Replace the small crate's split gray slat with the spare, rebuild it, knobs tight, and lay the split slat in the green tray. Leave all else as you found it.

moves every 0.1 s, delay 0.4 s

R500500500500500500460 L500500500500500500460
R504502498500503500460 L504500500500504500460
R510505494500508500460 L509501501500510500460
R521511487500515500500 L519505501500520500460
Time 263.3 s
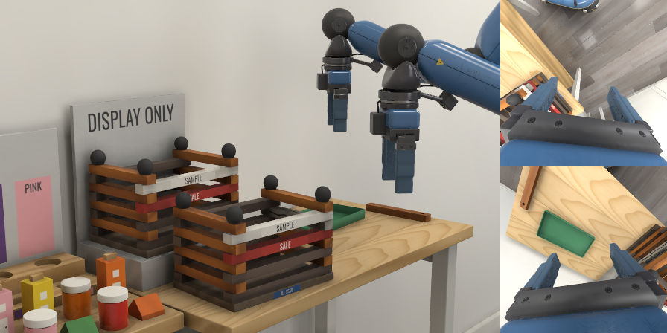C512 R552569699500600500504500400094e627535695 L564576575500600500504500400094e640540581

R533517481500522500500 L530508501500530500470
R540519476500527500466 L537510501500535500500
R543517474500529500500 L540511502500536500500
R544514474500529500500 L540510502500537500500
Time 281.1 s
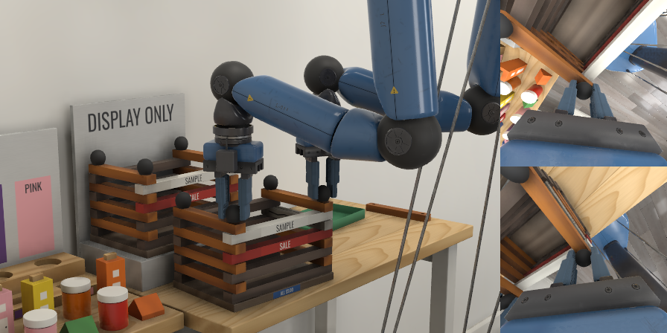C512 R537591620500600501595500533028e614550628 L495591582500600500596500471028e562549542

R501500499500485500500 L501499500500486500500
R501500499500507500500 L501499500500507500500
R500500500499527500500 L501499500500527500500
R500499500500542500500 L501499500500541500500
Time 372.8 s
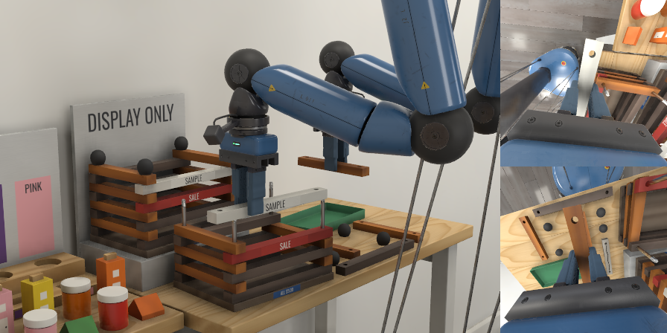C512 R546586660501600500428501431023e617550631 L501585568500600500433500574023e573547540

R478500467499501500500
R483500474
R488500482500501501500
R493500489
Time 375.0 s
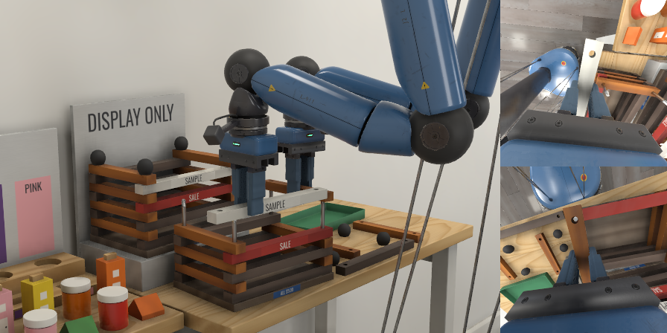C512 R526592631499600496425497433023e605549630 L501585568500600500433500574023e573547540

R500503500
R500508500
R500514500
R500519500
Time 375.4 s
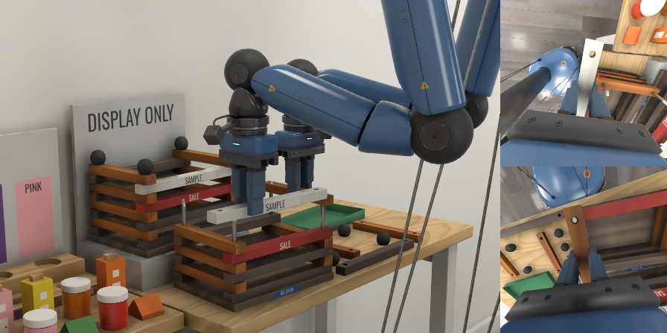C512 R526593631501600500425500433023e605548629 L501585569500600500433500574023e573547540

R500520500
R500517500
R501513500
R501509500500500500523
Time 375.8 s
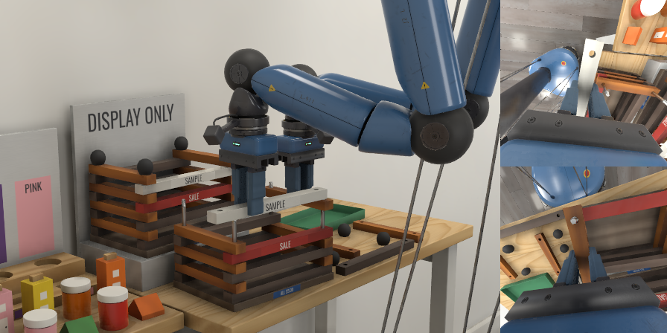C512 R526596631500600500425500433023e605549629 L501585568500600500433500574023e573547540

R500504500
hold
hold
hold
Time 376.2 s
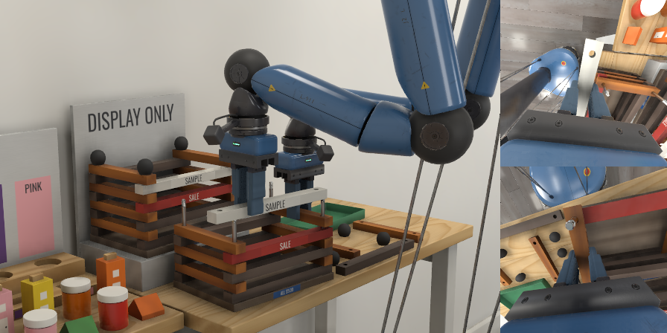C512 R526605631501600500425500433023e606549629 L501585568500600500433500574023e573547540

hold
hold
hold
R500492500
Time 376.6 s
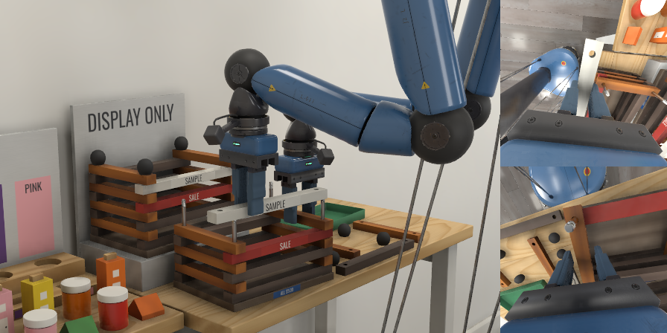C512 R526606631501600500425500433046e606549629 L501585568500600500433500574023e573547540

R501485500500499500500
R506481503500493500500
R515481508500486500500
R527487515500476500500
R538495520500468500500
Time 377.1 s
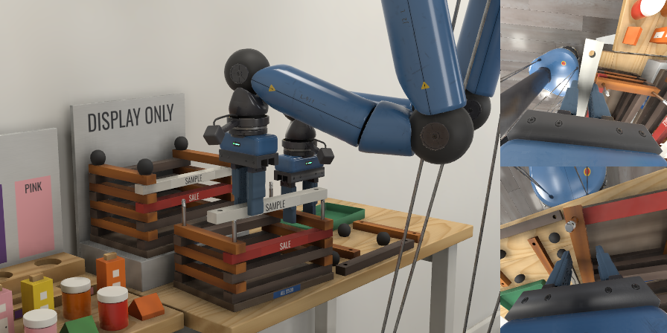C512 R526604631501600500425500433046e606549629 L501585568500600500433500574023e573547540

R544499523500464500500
R546501524501462500500
R546507524501462500500
R545515524500462500500
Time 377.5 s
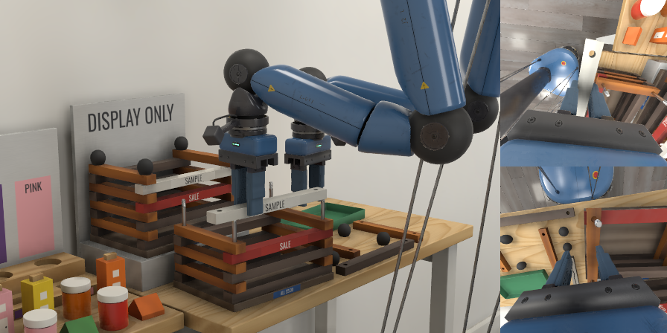C512 R533597635500600500442500419046e612550629 L501585568500600500433500574023e573547540

R543528524500462500500
R541539522501462500500
R536542519501464500500
R529538516501466500500
